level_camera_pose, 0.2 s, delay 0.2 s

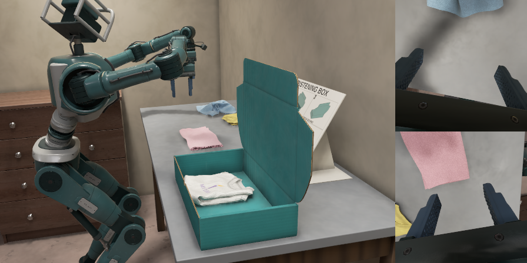R -80 315 1594, 0 100 0, -98 0 -22, 60. L -50 290 1939, 0 100 1, 23 1 -97, 100. Base. Camera 497, -1 29 96, 100 4 0
R480579648500600500402500478060 L487572735500600501523501403100 B500500500

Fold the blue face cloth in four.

L491575734500600501528501404058
